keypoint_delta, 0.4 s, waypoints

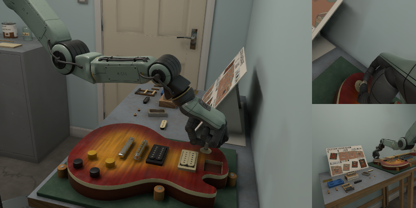R 170 429 699, 5 100 -2, 97 -6 -25, 0, tips 23 42 127, 25 68 130, 8 54 76, -14 52 67. Base. Camera 498, 2 39 92, 100 -5 0

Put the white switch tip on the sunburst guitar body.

R501516500493500501502500499t503521489i505480488m500501500r500500500 B500500500
